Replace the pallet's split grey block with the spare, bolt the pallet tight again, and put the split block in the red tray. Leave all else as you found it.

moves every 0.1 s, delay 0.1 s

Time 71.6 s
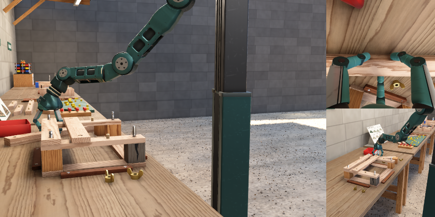C507 R385571609500600500594500533062t500463651i531518651m461523652e465500602

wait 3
Rt500504499i494496498m515491496
R501499500t500497501i501501501m507496499
Rt500490502i510506502m499501500
R500497500t500487501i512507501m496502500
R500489500t500489501i512507501m496503500
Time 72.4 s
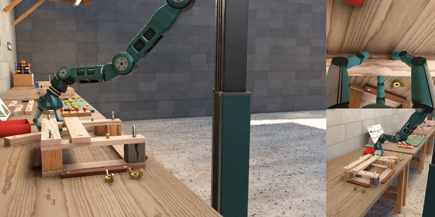C507 R385571609500600499594500533071t500456652i536521652m460523652e465500602

R500479500i506504500
R501466498500499500500t500499500i502501500
R503455494500497500500
R507452487500495500500
R512455479500493499500
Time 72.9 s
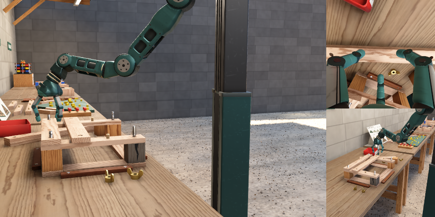C507 R385554607499600500593501536085t500449653i544525653m456525652e467502601

R516462470500489499500
R519469463500486499500
R522479459500484499500
R523486456500483499500
R524493454500482499500
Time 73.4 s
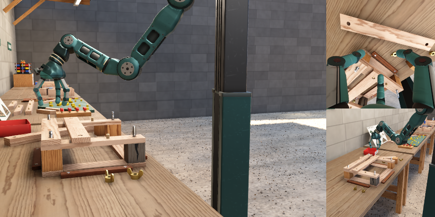C507 R395537589500600500582500557085t500450653i544525653m456525652e470505595

R524497454499482500500
R525499454499482500500
R525500454500483499500
R525500453500483499500
R524500453500482500500
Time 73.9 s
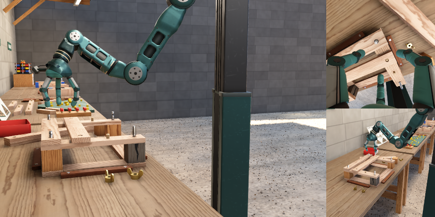C507 R409536564500600500560500580085t500450653i544525653m456525652e476509586

R524500454499482500500
R525500454499482499500
R525500455500483499500
R524500457500484500500
R519500464499486500500
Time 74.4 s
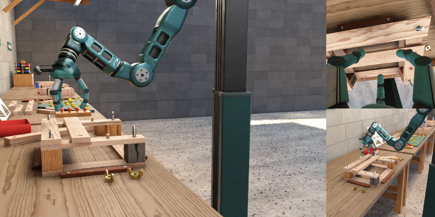C507 R422536540500600501530499595085t500450653i544525653m456525652e481511577

R514500474499490500500
R507500487500495500500
hold
R499500500
hold
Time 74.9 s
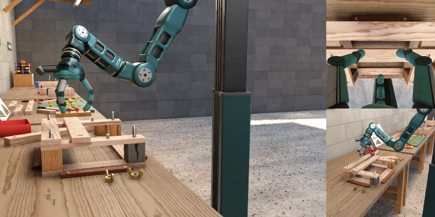C507 R427536530499600501518499598085t500450653i544525653m456525652e482510572

hold
hold
R500509500
R500519501
R501528501499500499500
R500532501
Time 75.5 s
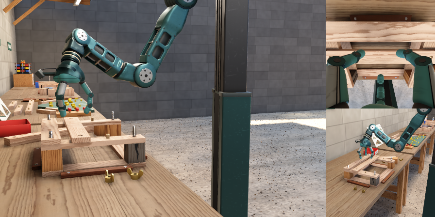C507 R427540530500600500518500598085t500450653i544525653m456525652e484511573

R500528501500500500500
R500520500
R500510499
hold
hold
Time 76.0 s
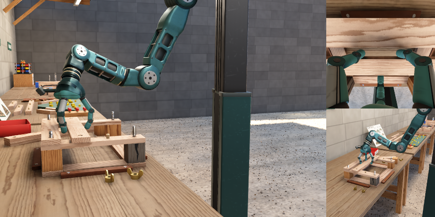C507 R427552530500600500518500598085t500450653i544525653m456525652e487513575

hold
Rt500506500i495497500m505497500
Rt500511500i490494500m510494500
Rt500512500i490494500m510494500
Rt500501500i498499500m502499500
Rt500503498i495497498m507496498
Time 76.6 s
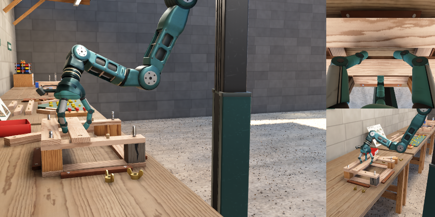C507 R427552530500600500518500598069t500458653i537521653m462522653e487513575

Rt500508497i489494496m514492496
Rt500511497i487492496m516491495
Rt500512498i486492497m519489495
Ri488493497m518489495
R499500500
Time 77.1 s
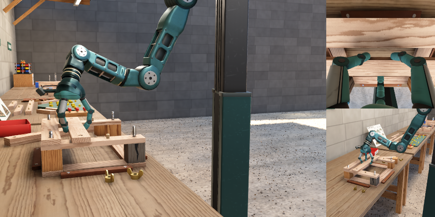C507 R427552530500600500518500598062t500464651i531518651m461523652e487513575

R499495500
R499487500
R499480500
R500477500
R497480505500502500500
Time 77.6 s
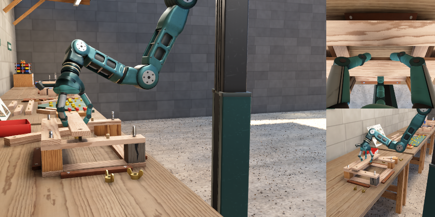C507 R427546530500600500518500598061t500465651i530517651m460523652e486513574

R492486515500506500500
R485491528500511500500
R479494540500515500500
R475496548500518499500
R474497551500519499500
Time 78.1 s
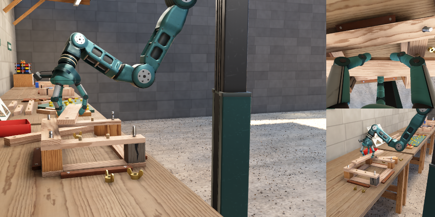C507 R421540541500600500533500594061t500465651i530517651m460523652e483512577

R473498551500519500500
R473499550501519500500
R474500550501519500500
R474500550501519500500
R474501550501519501500
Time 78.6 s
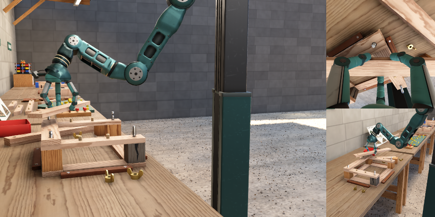C507 R405540571501600499566500575061t500465651i530517651m460523652e477510587

R474502550500519501500
R474506549500519500500
R474512548501519500500
R476521544501517500500
R479531539500515500500
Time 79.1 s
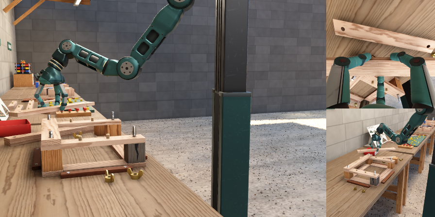C507 R391544597501600499588499547061t500465651i530517651m460523652e469505597

R485539530501511501500
R491544518501507501500
R496540508
R498528501500501501500
R500515499
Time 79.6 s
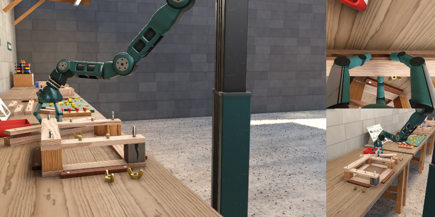C507 R385565609501600499594499533061t500465651i530517651m460523652e465501602

R501506498
hold
hold
Rt500504499i493496498m518490496
R500500500t500496500i501501500m509495498
Rt500488501i510506501m499500500
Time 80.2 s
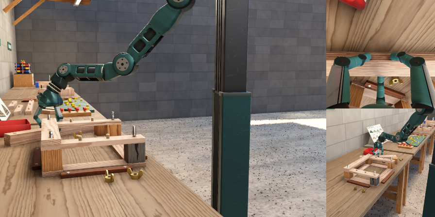C507 R385567609500600499594500533061t500465651i530517651m460523652e465501602

R500498500t500485501i513508501m496502500
R500489500t500487501i513508501
R500478499t500494500
R500464496500499500500t500499500i502501500
R502454490500496500500
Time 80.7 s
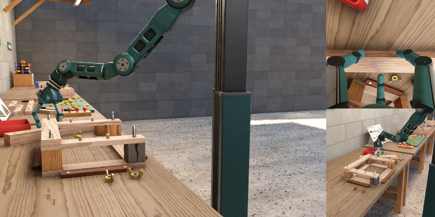C507 R385562609500600499594500533085t500449652i544525652m457525652e466501602

R506452479500492500500
R509457468500489499500
R512468458500486499500
R513477452500483499500
R514487448500482499500
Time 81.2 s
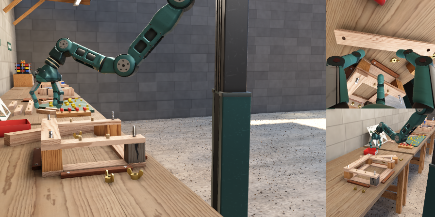C507 R388540596500600500588500548085t500449652i544525652m456525652e466502597

R514492446500481500500
R515497445499481500500
R515499446499481500500
R515500446500481500500
R514500446500480500500
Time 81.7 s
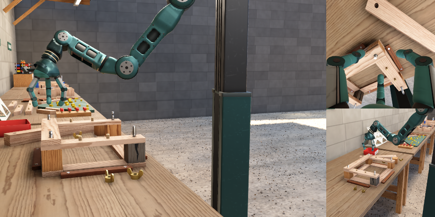C507 R396536567500600500566500575085t500449652i544525652m456525652e468504586

R514500446499480499500
R514500446499481499500
R515500446500481500500
R514499448500482500500
R512499457499485500500
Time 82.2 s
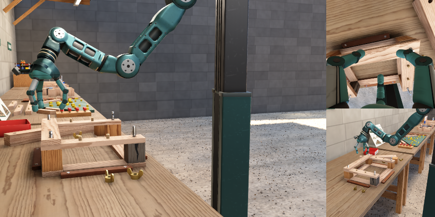C507 R404536538500600500535499594085t500449652i544525652m456525652e469502573

R509500468499489500500
R505500483499494500500
hold
hold
hold
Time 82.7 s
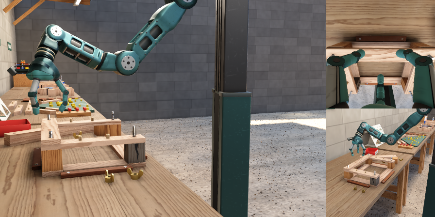C507 R408536523500600500518500598085t500449652i544525652m456525652e468499567

hold
R500509500
R500519500
R500528501
R500532501
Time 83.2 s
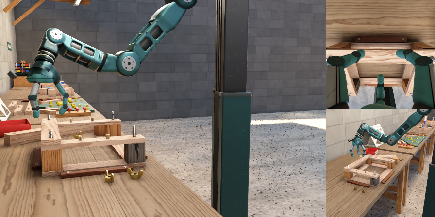C507 R408539524500600500519500598085t500449652i544525652m456525652e469500567

R500528501
R500520500
R500511500
hold
hold
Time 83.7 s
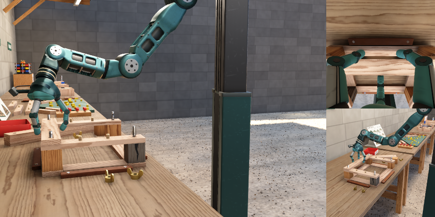C507 R408552524500600500519500598085t500449652i544525652m456525652e471502568

R500499500
Rt500503500i497499500m502499500
Rt500509500i493496500m507496500
Rt500512500i490494500m510494500
Rt500511500i490494500m510494500
Rt500502499i496498499m504498499
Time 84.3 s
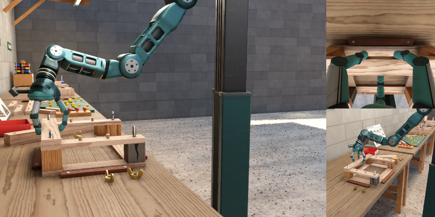C507 R408552524500600500519500598070t500458652i537521652m462522653e471502568

Rt500504498i493496498m511494497
Rt500509497i488493496m518490495
Rt500509498
Rt500511498i487493497m520488495
R499499500i487493497m519489495
R498497499
R498487499m519489495
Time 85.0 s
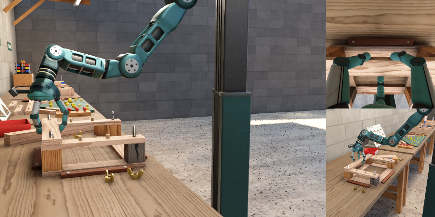C507 R408552524500600500518500598061t500464651i531518651m461523653e471502568

R500475500
R500468500
R500469502500501500500
R497476511500504500500
R494486523501508500500
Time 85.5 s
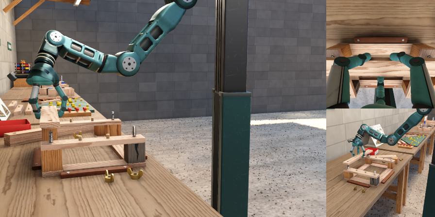C507 R408539524500600499520501598060t500465651i529517651m460523653e469500568

R490493538501513499500
R487495549500517500500
R486497555499519500500
R487498556500519500500
R486498556501520500500
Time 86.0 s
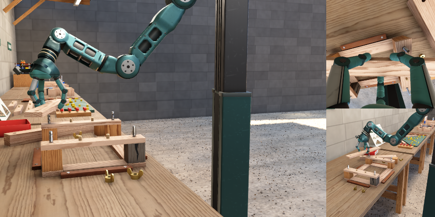C507 R401536548500600499546501589060t500465651i529517651m460523653e469503577

R486500555501520500500
R485500554500519500500
R485500554500519500500
R486501555500519500500
R486505555500519500500
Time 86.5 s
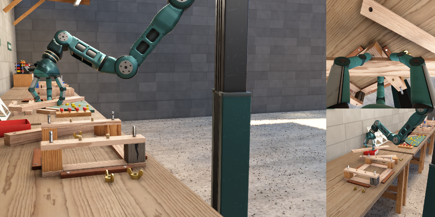C507 R393536577500600499575501566060t500465651i529517651m460523653e468503589

R486511553501519500500
R487517551501518500500
R488527545500516500500
R490537537500513500500
R494544524501509500500
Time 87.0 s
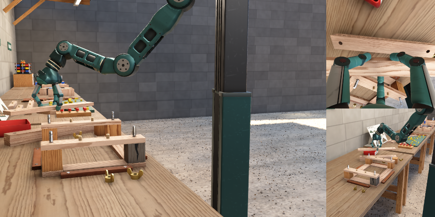C507 R386546604501600499592500539060t500465651i529517651m460523653e466502600

R497544513501505501500
R499534505
R500521500
R500509499
R500503499
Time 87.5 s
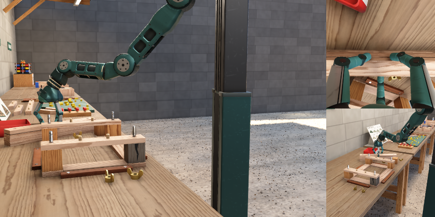C507 R385563609500600499595500533060t500465651i529517651m460523653e466501602

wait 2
Rt500504499i493496498m518490496
R500500499t500496500i502501500m509495498
Rt500486502i512507502m498501500
R500498500t500483501i515509501m495503500
R500490500t500485501i515509501m494503500
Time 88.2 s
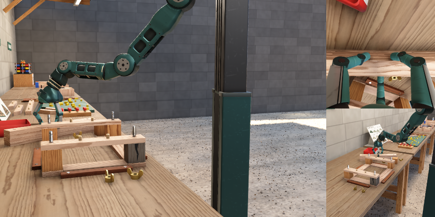C507 R385563609500600499594500533067t500460652i533519652m460523652e466501602

R501479499t500494500i508504500
R505465493500497500500t500499500i502501500m498501500
R510457484500494500500
R517461472500489499500
R523471461500484499500
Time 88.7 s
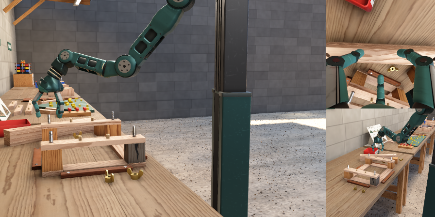C507 R387550606499600500593501537089t500447653i546526652m455526652e468503601

R527481454500481499500
R528489452500481499500
R529495451499480499500
R529498451499480500500
R529499451500480500500
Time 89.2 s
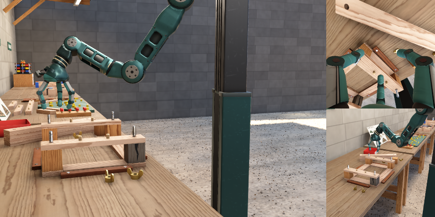C507 R401540583500600500576500565089t500447652i545526652m455526652e475509592

R529500452500480499500
R529500452500481499500
R529500452499481499500
R529500451499480499500
R529500452500480500500
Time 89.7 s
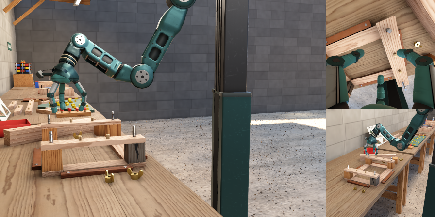C507 R417540557500600500548500588089t500447652i545526652m455526652e483512583

R529500452500481500500
R529500452499481500500
R528500452499481499500
R528500452500481499500
R528500452500480500500
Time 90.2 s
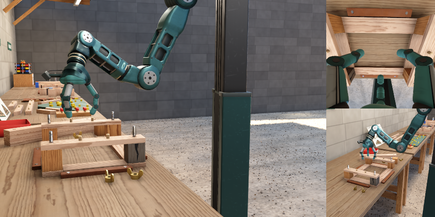C507 R432540531500600500513500599089t500447652i545526652m455526652e487513574

R529500452499480500500
R529500453499481500500
R528500454499482500500
R523499462499485499500
R516499472500489499500
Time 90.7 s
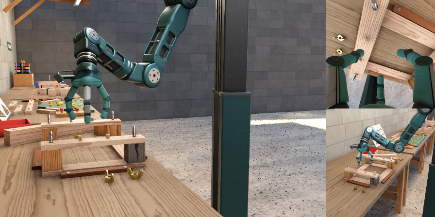C507 R446540508499600500481499598089t500447652i545526652m455526652e489510562

R508500485500494500500
hold
hold
hold
hold
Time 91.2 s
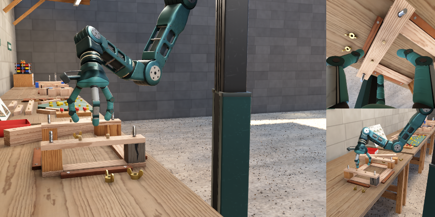C507 R452540497500600500467499594089t500447652i545526652m455526652e489508558

R500509500
R501519500
R501528501
R500532501
R500528501499500500500
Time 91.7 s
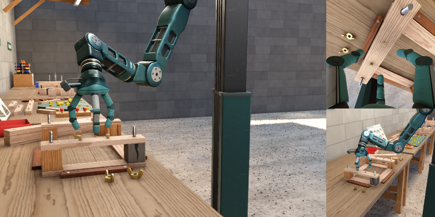C507 R452547498500600500467500594089t500447652i545526652m455526652e490510559

R500519500
R500510500
hold
hold
hold
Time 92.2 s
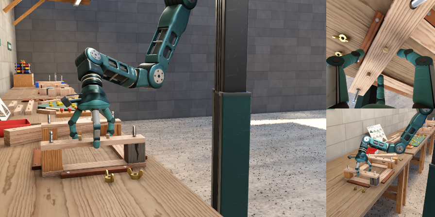C507 R452556498500600500467500594089t500447652i545526652m455526652e492511561

Rt500506500i495497500m505497500
Rt500511500i490494500m510494500
Rt500512500i490494500m510494500
Rt500501500i498499500m502499500
Rt500504499i496498499m504498499
Rt500509498i490494498m510494498
Rt500513497i487492496m514492496
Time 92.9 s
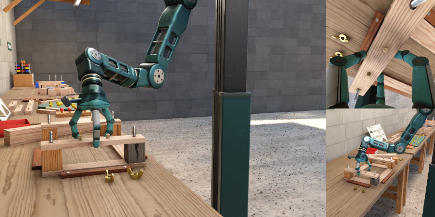C507 R452556498500600500467500594072t500454653i538522652m462522652e492511561

R500500500i489493497m511493497
R500500501t500518496i488493497m511493497
R500500502t500517497i491493498m510493498
R499492502i491493498m509493498
R499478501i492493498m508493498
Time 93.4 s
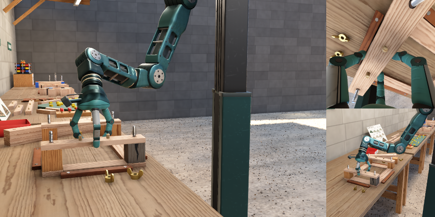C507 R452556498500600500467500594065t500454652i533519651m467519651e492511561

R499465500i492493498m508493498
R500458500i493492498m507492498
R499463506i493492498m507492498
R495475515i493492498m507491498
R491488526i494491498m506491498
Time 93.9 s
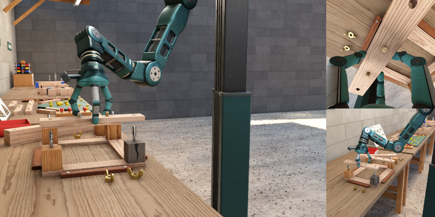C507 R452538500500600499467501594065t500454653i532519651m467519652e489509559

R487498535i494491498m506490498
R487512537i494490498m506490498
R489529531i495490498m505490498
R493543521i495490498m505490498
R496550513i495490498m505490498
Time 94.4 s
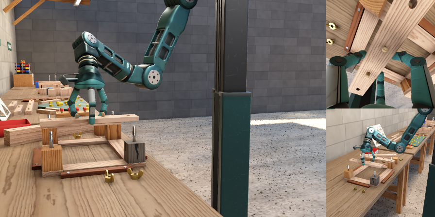C507 R446545517500600499467501595065t500454653i532519652m467519652e489512568

R498551507i496490498m505489498
R498547503500500500500i496489498m504489498
R499538502i496489498m504489498
R500526501i496489498m504489498
R501514500i497489498m504489498
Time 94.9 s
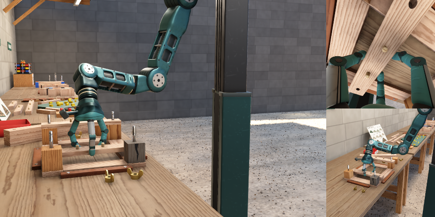C507 R445569519501600500467500594065t500454653i532519652m467519652e493515573

Ri497489498m504489498
Ri497489498m504489498
Ri497489498m504489498
Ri497489498m504489498
Rt500509499i498495499m502495499
Rt500501500i500500501m501500500
R500500500t500499500i501500500m499500500
Rt500499500i501501500m498501500
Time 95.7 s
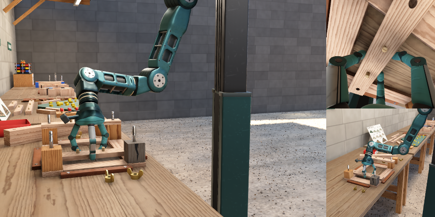C507 R445571519500600499467501594067t500452653i533519652m467519652e494515573

R500494500t500499500i502501500m498501500
R499485500t500498500i503502500m497502500
R502472499t500495499i510506500m491505500
R508460497i509505500
R519458493t500499500
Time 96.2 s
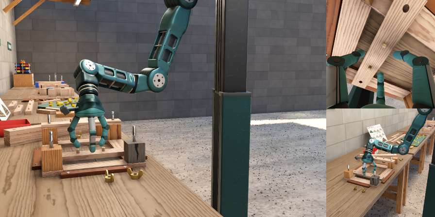C507 R445562519500600499467501594079t500447652i539523652m461523652e494515573

R530463488t500503500
R539472484m499501501
R544481482
R547489481
R548494481i500500501
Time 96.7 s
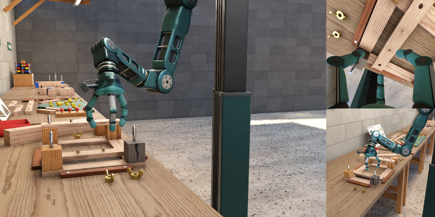C507 R464547512500600500467500594085t500449652i543525652m456525653e500517571

R543496483
R533498487
R520500491
R508501496
hold
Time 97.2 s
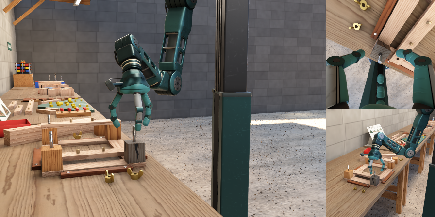C507 R482545504500600500467500594085t500449652i544525653m456525653e507518570

hold
hold
hold
R501510500t500501501i499499500m501499500
R501520500t500505500i494496499m506496499
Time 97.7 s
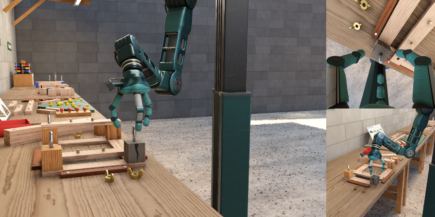C507 R482546504500600499467501594084t500449652i544525653m456525653e507518570

R500530501t500502500i498499500m502499500
R500535501500499500500t500504499i496498499m504498499
R500531500t500501500i501501500m499501500
R500521500t500500501
R500511500500500501500t500499500
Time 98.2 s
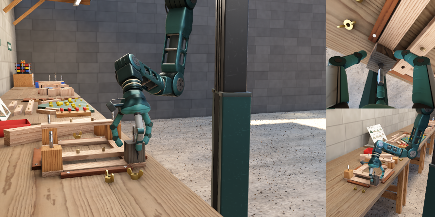C507 R482561505501600500466500594076t500454652i540523652m460523652e510520575

hold
hold
hold
Rt500505500i495497500m505497500
Rt500511500i490494500m510494500
Rt500512500i490494500m510494500
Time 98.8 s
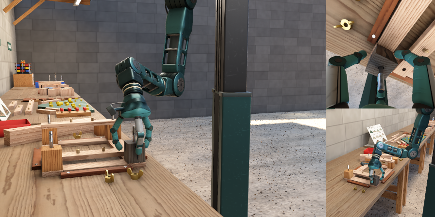C507 R482563505500600500466500594073t500455652i539522652m461522652e511520575

Rt500511500i490494500m510494500
Rt500499500i498499499m502499499
Rt500501499i493496498m507496498
Rt500505497i487493495m513493495
Rt500507498
hold
